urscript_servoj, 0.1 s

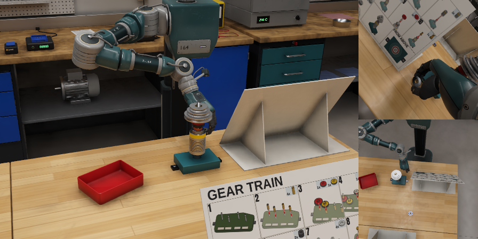R joints 83 46 -106 131 35 -62 72, 425 -25 930, 1 0 -100, 88 48 1, 25, tips 16 27 124, 24 67 125, 7 66 124, -10 43 56, -22 42 51. Torso joints 737. Base. Camera 1737 -421 1583, -89 21 -41, 22 97 1
servoj([1.4470, 0.7990, -1.8550, 2.2927, 0.6150, -1.0865, 1.2651])
rq_move(189)
set_thumb([0.016, 0.027, 0.124])
set_index([0.024, 0.067, 0.125])
set_middle([0.007, 0.066, 0.124])
set_ring([-0.010, 0.043, 0.056])
set_little([-0.022, 0.042, 0.051])
set_torso([0.737])
set_base([0.000, 0.000, 0.0000])

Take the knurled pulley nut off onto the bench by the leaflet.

servoj([1.3995, 0.7871, -1.8896, 2.2609, 0.5352, -1.0589, 1.2896])
rq_move(230)
set_thumb([0.017, 0.042, 0.120])
set_index([0.023, 0.060, 0.123])
set_middle([0.006, 0.059, 0.122])
set_ring([-0.011, 0.042, 0.056])
set_little([-0.021, 0.042, 0.051])
